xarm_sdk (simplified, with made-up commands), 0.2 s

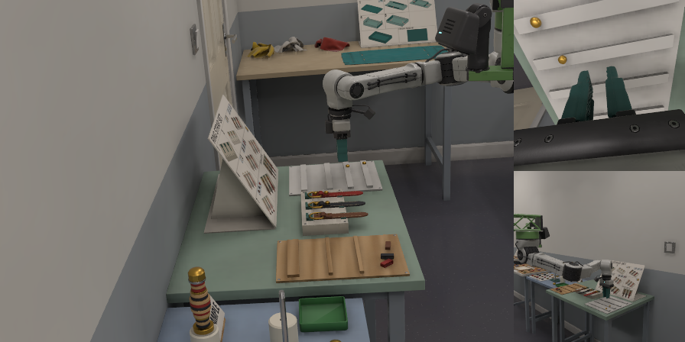R 813 -194 65, 0 0 -100, -22 98 0, 20. Base. Camera 489 1775 805, 27 -89 -36, -96 -26 -9
arm.set_servo_cartesian([813.4, -194.4, 64.7, 179.9, -0.3, -167.4])
arm.set_gripper_position(185)
base.move(0.0, 0.0, 0.0)

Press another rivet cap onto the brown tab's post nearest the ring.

arm.set_servo_cartesian([815.3, -234.3, 53.8, 180.2, -0.1, -167.4])
